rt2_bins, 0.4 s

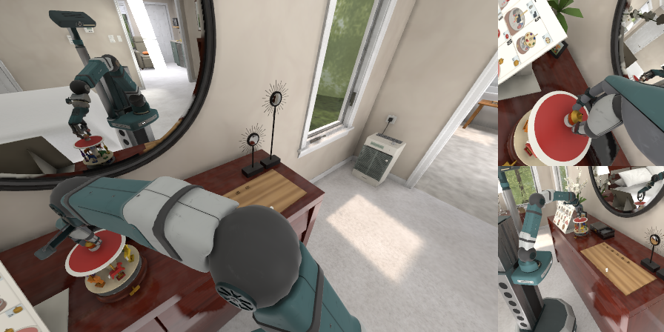R 295 604 214, 0 0 -100, 39 92 0, 8, tips 6 31 125, 23 62 126, 6 45 69. Base. Camera 27 174 675, 80 0 -60, 0 -100 0

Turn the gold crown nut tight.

0 128 128 128 128 128 128 254 132 128 128 125 129 128 128 128 128 128 128 128
